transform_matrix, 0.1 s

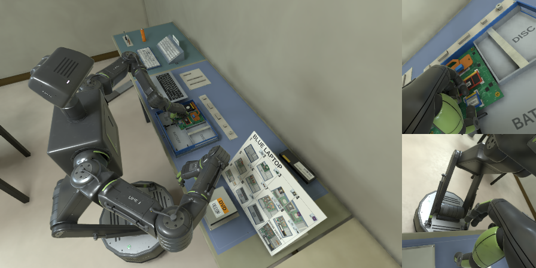R 353 -222 896, -1 0 -100, -91 41 0, 56, tips 15 11 124, 24 82 126, 6 83 125, -10 40 66, -22 39 60. L 407 198 834, -1 0 -100, -99 -14 1, 10, tips 17 -29 106, 18 -65 107, 6 -43 71, -10 -40 63, -21 -39 57. Base. Camera 276 -644 1737, 18 61 -77, 95 -31 -2
right matrix: -0.410 -0.912 -0.006 0.353 -0.912 0.410 -0.002 -0.222 0.004 0.005 -1.000 0.896; gripper: 0.056; thumb: 0.015 0.011 0.124; index: 0.024 0.082 0.126; middle: 0.006 0.083 0.125; ring: -0.010 0.040 0.066; little: -0.022 0.039 0.060
left matrix: 0.142 -0.990 -0.009 0.407 -0.990 -0.142 -0.001 0.198 -0.001 0.009 -1.000 0.834; gripper: 0.010; thumb: 0.017 -0.029 0.106; index: 0.018 -0.065 0.107; middle: 0.006 -0.043 0.071; ring: -0.010 -0.040 0.063; little: -0.021 -0.039 0.057
base: 0.000 0.000 0.000

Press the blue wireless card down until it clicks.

right matrix: -0.410 -0.912 -0.003 0.352 -0.912 0.410 -0.002 -0.222 0.003 0.002 -1.000 0.896; index: 0.024 0.083 0.126; middle: 0.006 0.083 0.126; ring: -0.010 0.040 0.065
left matrix: 0.141 -0.990 -0.008 0.406 -0.990 -0.141 0.001 0.197 -0.002 0.008 -1.000 0.835; gripper: 0.014; thumb: 0.017 -0.027 0.107; index: 0.017 -0.067 0.107; middle: 0.006 -0.044 0.075; ring: -0.010 -0.040 0.065; little: -0.021 -0.039 0.059
base: 0.000 0.000 0.001
